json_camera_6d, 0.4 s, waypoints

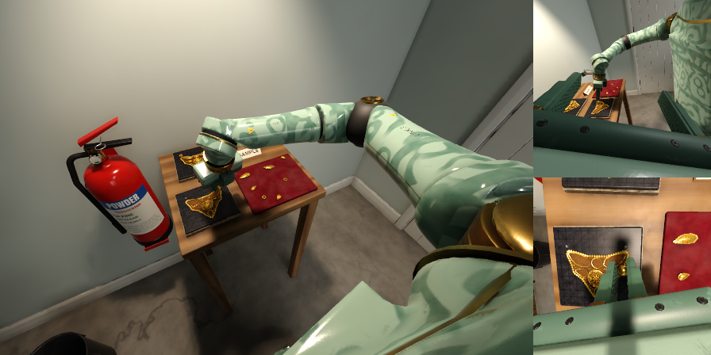R -137 20 583, -22 47 86, 76 -47 45, 14. L -358 111 101, 81 -37 45, 50 83 -23, 110. Camera 1298, 0 -69 -72
{"right": {"position": [-0.137, 0.020, 0.583], "rotation": [-0.610, -0.751, 0.252, 0.761, -0.467, 0.450], "gripper": 0.014}, "left": {"position": [-0.358, 0.111, 0.101], "rotation": [0.288, -0.414, -0.863, 0.505, 0.832, -0.230], "gripper": 0.110}}

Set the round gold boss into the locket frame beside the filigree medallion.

{"right": {"position": [-0.181, 0.041, 0.581], "rotation": [-0.632, -0.737, 0.239, 0.741, -0.483, 0.467], "gripper": 0.010}, "left": {"position": [-0.358, 0.111, 0.101], "rotation": [0.288, -0.414, -0.864, 0.505, 0.832, -0.230], "gripper": 0.110}}
